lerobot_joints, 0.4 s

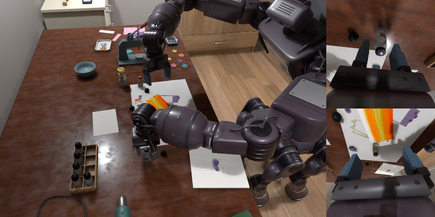R joints 128 54 -89 87 -70 73 -56, 762 -47 158, -9 20 -98, -91 -41 0, 88. L joints 105 59 -69 70 85 -84 -55, 851 251 59, 0 -1 -100, 100 -1 0, 46. Torso joints 84. Camera 896 817 803, -13 -71 -69, -99 16 2
{"right_j1.pos": 128.2, "right_j2.pos": 53.5, "right_j3.pos": -89.3, "right_j4.pos": 87.1, "right_j5.pos": -70.1, "right_j6.pos": 73.4, "right_j7.pos": -55.9, "right_grip.pos": 93, "left_j1.pos": 105.1, "left_j2.pos": 58.5, "left_j3.pos": -68.9, "left_j4.pos": 70.2, "left_j5.pos": 85.3, "left_j6.pos": -83.9, "left_j7.pos": -54.9, "left_grip.pos": 49, "t1.pos": 83.9}

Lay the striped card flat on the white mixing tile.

{"right_j1.pos": 128.2, "right_j2.pos": 53.6, "right_j3.pos": -89.3, "right_j4.pos": 87.2, "right_j5.pos": -70.0, "right_j6.pos": 73.3, "right_j7.pos": -55.9, "right_grip.pos": 93, "left_j1.pos": 109.4, "left_j2.pos": 64.2, "left_j3.pos": -67.2, "left_j4.pos": 81.7, "left_j5.pos": 85.4, "left_j6.pos": -86.9, "left_j7.pos": -47.2, "left_grip.pos": 49, "t1.pos": 84.0}
